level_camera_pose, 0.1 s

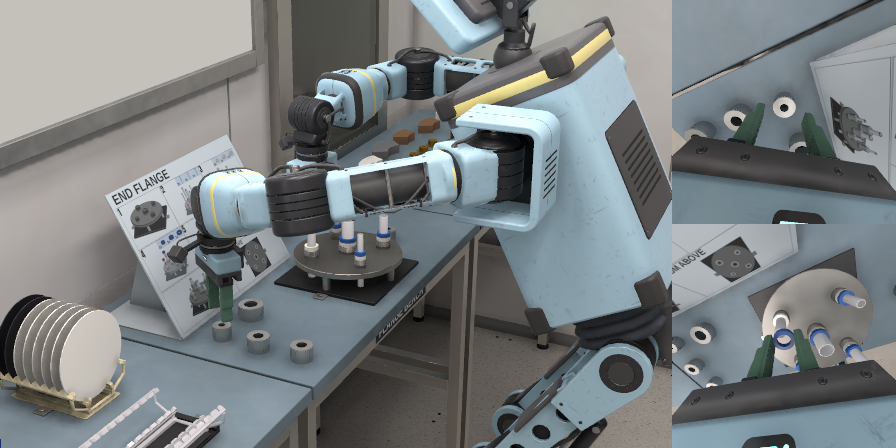R -51 761 1946, 1 100 -1, 59 0 81, 28. L -218 845 1685, 0 100 -1, -47 1 88, 53. Base. Camera 908, 0 37 93, 100 1 0
R487690737501600499559500581028 L446711671500600499453501588053 B500500500

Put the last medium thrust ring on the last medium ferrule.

R486691736500600499559501581023
